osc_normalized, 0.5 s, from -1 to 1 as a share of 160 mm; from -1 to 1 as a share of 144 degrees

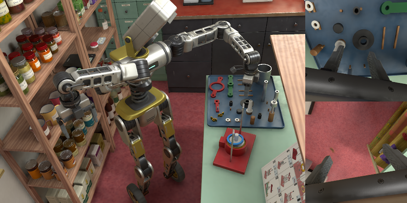R 282 -436 1272, 0 0 -100, 0 100 0, 110. L 376 429 997, 0 0 -100, -45 89 0, 52. Base. Camera 1108 -613 2031, -65 39 -65, 60 79 -11

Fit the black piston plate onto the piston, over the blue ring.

[0.000, 0.000, 0.000, 0.000, 0.000, 0.000, -1.00, -0.052, 0.128, -0.391, 0.000, 0.000, 0.000, 0.05, 0.000, 0.000, 0.000]
